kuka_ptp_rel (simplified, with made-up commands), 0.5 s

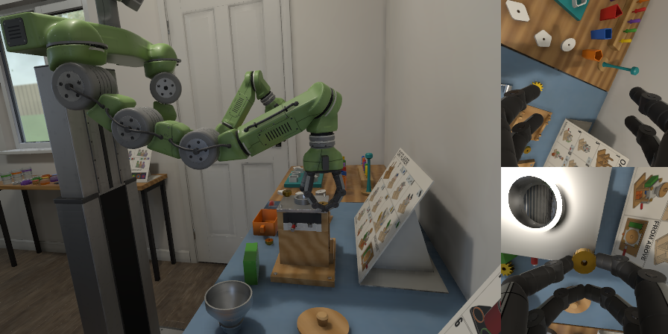R joints -7 50 7 57 118 150 115, 662 -123 193, 0 0 -100, 98 18 0, 18, tips 16 -17 145, 18 17 145, -18 4 141, -18 -5 141. L joints 29 -7 65 88 125 142 -56, 513 431 328, 52 27 -81, 72 38 58, 98, tips 19 57 147, 18 -57 147, -18 -57 147, -18 57 147. Torso joints 741. Base. Camera 699 -873 466, -27 94 -21, 96 26 -8

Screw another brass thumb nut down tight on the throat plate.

R: PTP_REL {A1 -0.14, A2 -0.56, A3 -0.46, A4 1.72, A5 -2.08, A6 2.12, A7 10.39}
R: GRIP(3.3)
R: SET_thumb({thumb_x 1.4, thumb_y -0.2, thumb_z -0.2})
R: SET_index({index_x -2.0, index_y 0.0, index_z 0.1})
R: SET_ring({ring_x 0.0, ring_y 1.1, ring_z -1.4})
L: GRIP(98.0)
